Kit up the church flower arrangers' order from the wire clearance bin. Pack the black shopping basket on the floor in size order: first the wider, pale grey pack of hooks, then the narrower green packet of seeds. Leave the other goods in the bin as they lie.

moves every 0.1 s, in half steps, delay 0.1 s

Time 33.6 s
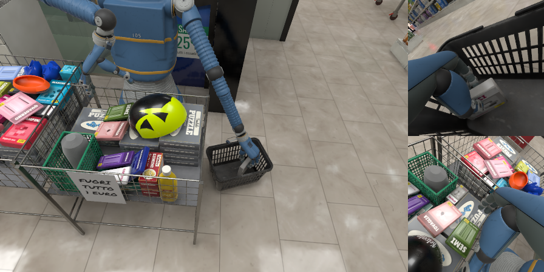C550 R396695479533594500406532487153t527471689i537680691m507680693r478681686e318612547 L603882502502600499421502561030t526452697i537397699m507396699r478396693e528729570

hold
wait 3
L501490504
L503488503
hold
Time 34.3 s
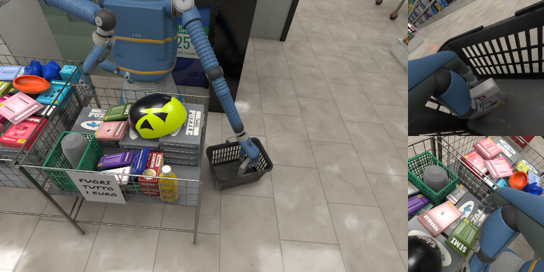C550 R396695479533594500406532487153t527471689i537680691m507680693r478681686e318612547 L603882502502600499421502561030t526452697i537397699m507396699r478396693e528729570

hold
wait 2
Lt500492499i500505499m500502500
Lt499500500i500501500m500501500r500501500
Lt500501500i500498500m500498500r500498500
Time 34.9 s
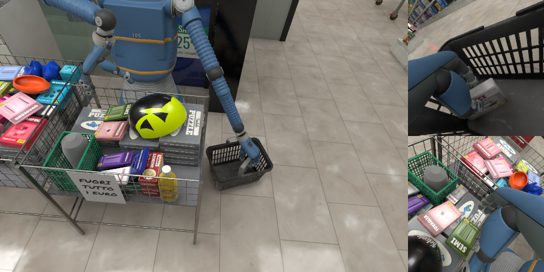C550 R396695479533594500406532487153t527471689i537680691m507680693r478681686e318612547 L603882502502600499421502561031t526453697i537397699m507396699r478396693e528729570

Lt500502500i500497500m500497500r500497500
Lt500503500i500496500m500496500r500495500
Lt500508500i500492500m500492500r500491500
Lt500512500i500489500m500489500r500489500
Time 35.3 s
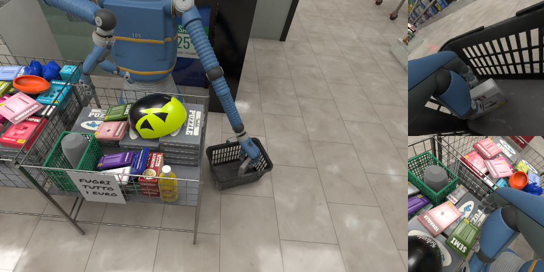C550 R396695479533594500406532487153t527471689i537680691m507680693r478681686e318612547 L603882502502600499421502561038t526456698i537393699m507392699r478392693e528729569

Lr500491500
hold
Lt501502500
hold
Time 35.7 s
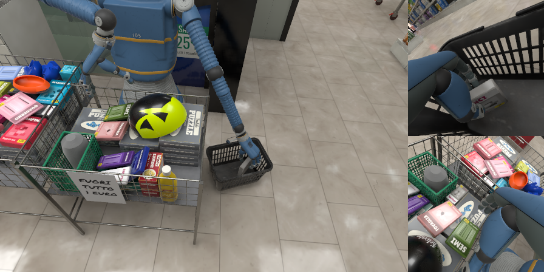C550 R396695479533594500406532487153t527471689i537680691m507680693r478681686e318612547 L603882502502600499421502561059t526467698i537383699m507382700r478381693e528729569

Li500499500
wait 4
L499486502
L499478502
L496460499
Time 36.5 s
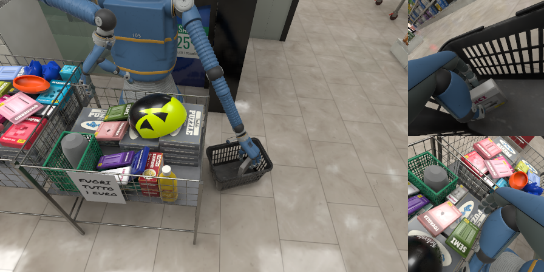C550 R396695479533595500406532487153t527471689i537680691m507680693r478681686e318612547 L603881502502600499421502562059t527468698i537382699m507382700r478381693e528727568

L492440500
L489424497
L487414497
L484410496
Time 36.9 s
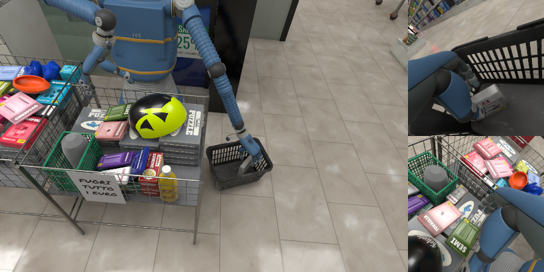C550 R396695478533595500406532487153t527471689i537680691m507680693r478681686e318612547 L602870502504600497421504561059t527468698i537382699m507382700r478381693e530711556

L484406496
L482396494
L480384495
L473368493
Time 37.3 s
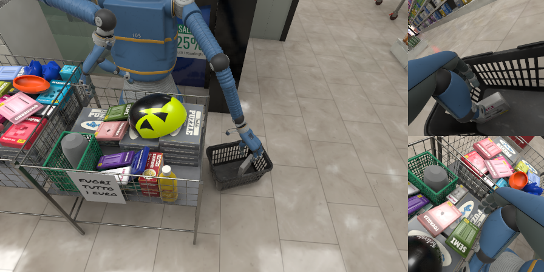C550 R396695478533595500406532487153t527471689i537680691m507680693r478681686e318612547 L599853501504600497421504561059t527468698i537382699m507382699r478381693e532690547

L471358493
L467350492503504503500
L467348492503506503500
L466348490503510503500e497352497
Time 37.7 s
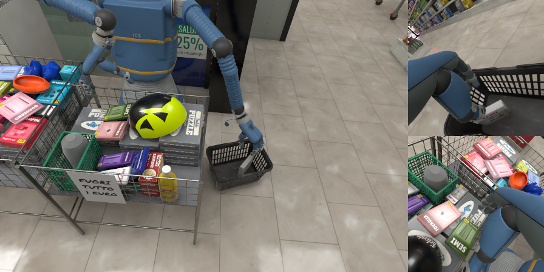C550 R396695478533595500406532487153t527471689i537680691m507680693r478681686e318612547 L594828500504600497422505563059t527468698i537382699m507382699r478381693e531663542

L466350488503514503500e495358505
L467350486502518501500e500362516
L467348484502522499500e503362528
L467348484500522500500e506364538
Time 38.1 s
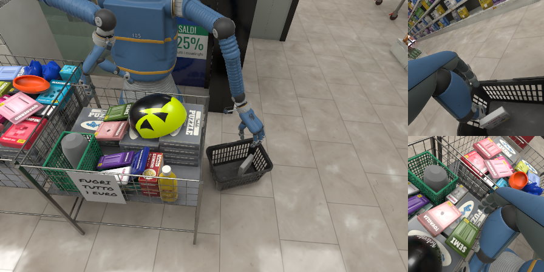C550 R396695478533595500406532487153t527471689i537680691m507680693r478681686e318612547 L589802497505600496429506570059t527468698i537382699m507382699r478381693e530637544

L465348484501522502500e503368545
L467350486501520502500e501374551
L467356486500520500500
L472376487500518500500
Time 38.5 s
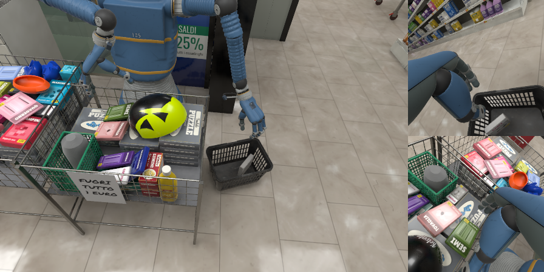C550 R396695479533595500406532487153t527471689i537680691m507680693r478681686e318612547 L583777495505600495438507578059t527468698i537382699m507382699r478381693e529613552

L479406491500514500500
L488442495
L493472498501504502500
hold
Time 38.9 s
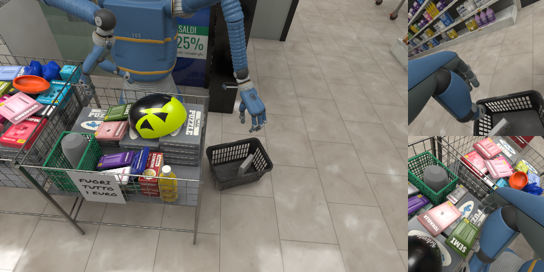C550 R396695479533594500406532487153t527471689i537680691m507680693r478681686e318612547 L580765493505600494443508582059t527468698i537382699m507382699r478381693e528602558

hold
hold
hold
hold
hold
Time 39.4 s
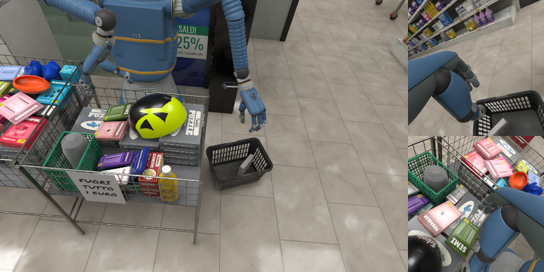C550 R396695479533594500406532487153t527471689i537680691m507680693r478681686e318612547 L580765493504600494443507582059t527468698i537382699m507382699r478381693e529602559

L498496501
hold
L496496501
hold
L498496501
hold
R499500502
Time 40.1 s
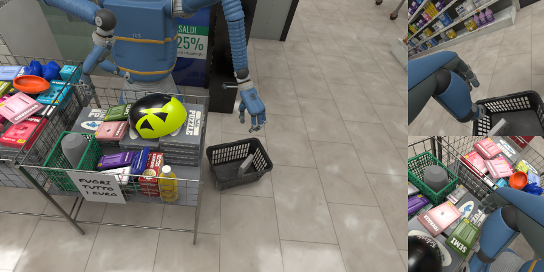C550 R396695479533594500406532487153t527471689i537680691m507680693r478681686e318612547 L580765493504600494443507582059t527468698i537382699m507382699r478381693e529602559

R497508503
R496522501
R492546500
R491568498498500501500
